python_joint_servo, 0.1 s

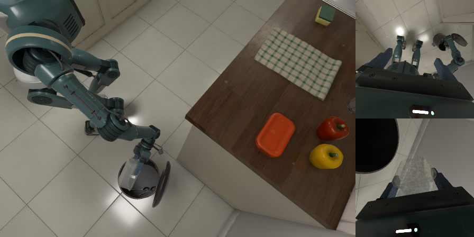R joints 53 48 -119 62 -114 89 43, 242 -558 531, -58 -67 -46, 17 -65 74, 81. L joints 158 -3 -121 60 -17 105 -127, 351 -29 1201, 0 0 -100, 0 -100 0, 110. Torso joints 253. Camera 349 -708 1595, 15 33 -93, 97 -21 8
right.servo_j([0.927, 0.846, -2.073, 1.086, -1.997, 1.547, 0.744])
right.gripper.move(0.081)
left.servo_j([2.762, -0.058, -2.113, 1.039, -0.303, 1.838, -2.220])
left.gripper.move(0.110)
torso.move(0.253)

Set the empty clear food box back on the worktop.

right.servo_j([0.943, 0.878, -2.050, 1.136, -2.042, 1.573, 1.057])
right.gripper.move(0.077)
left.servo_j([2.763, -0.056, -2.113, 1.041, -0.303, 1.837, -2.220])
